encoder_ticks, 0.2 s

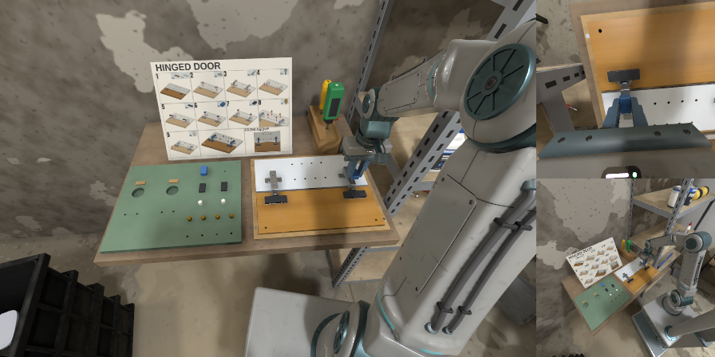R joints 17 17 18 115 -7 49 -9, 492 -12 59, 0 0 -100, -23 97 0, 19. Torso joints 444. Base. Camera -1 162 587, 63 10 -77, 16 -99 0
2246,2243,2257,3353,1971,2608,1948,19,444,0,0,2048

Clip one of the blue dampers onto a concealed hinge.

2243,2254,2254,3360,1966,2590,1953,0,444,0,0,2048
